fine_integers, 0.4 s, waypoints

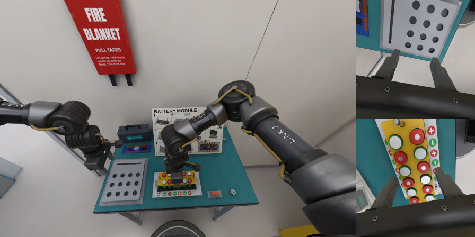R 365 -2 81, 0 0 -100, -100 -2 0, 70. L 391 298 167, 0 0 -100, -100 -2 0, 58. Base. Head -2 45. Camera 131 -2 708, 71 -2 -70, -3 -100 0
36498,-209,8107,22468,-21951,-15,6994,39127,29828,16694,22377,-22000,-44,5765,0,0,0,-304,7812

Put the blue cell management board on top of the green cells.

41782,-9598,14494,22460,-21942,-8,6994,52478,26617,8110,22403,-22021,18,5763,2,2,5,-305,7815
